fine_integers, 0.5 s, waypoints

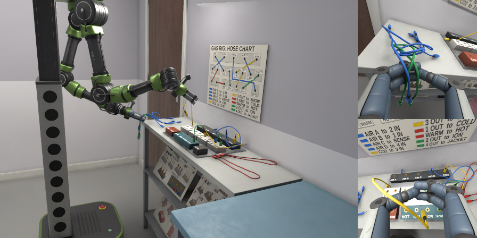R 549 -389 1082, 80 8 -59, 4 -100 -7, 0, tips 0 -4 129, 12 3 130, -12 2 131. L 427 38 890, 90 -17 -40, -10 -98 19, 0, tips 0 4 129, 12 -2 131, -12 -3 130. Base. Camera -108 -1627 1334, 41 88 -24, 91 -41 3
54880,-38882,108242,-27289,-102,-13823,0,0,-389,12944,1152,287,13047,-1152,188,13107,42669,3840,89023,24667,289,15774,0,0,354,12905,1151,-228,13073,-1151,-261,13045,0,0,0

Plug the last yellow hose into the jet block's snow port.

54913,-38824,108253,-27311,-122,-13719,41,0,201,12579,1152,-158,12780,-1151,-388,12786,42665,3816,89030,24649,362,15856,0,0,-272,12495,1152,330,12733,-1151,275,12787,-11,-1,0
